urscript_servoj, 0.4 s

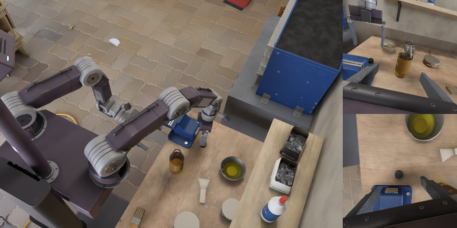R joints 25 73 61 -1 48 -129, 494 -394 119, -4 0 -100, -96 -26 4, 110. L joints -26 80 99 113 69 0, 342 -199 148, -5 -93 -36, -100 5 0, 110. Torso joints 891. Camera -250 -582 1452, 48 24 -84, 46 -89 1
servoj([0.4346, 1.2664, 1.0674, -0.0212, 0.8424, -2.2542]) # right
rq_move(0) # right
servoj([-0.4489, 1.4023, 1.7254, 1.9658, 1.2024, 0.0064]) # left
rq_move(0) # left
set_torso([0.891])

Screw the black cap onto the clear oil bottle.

servoj([0.4553, 1.3368, 1.0558, -0.0053, 0.7514, -2.2842]) # right
servoj([-0.5864, 1.5192, 1.5427, 2.0407, 1.1835, 0.0759]) # left
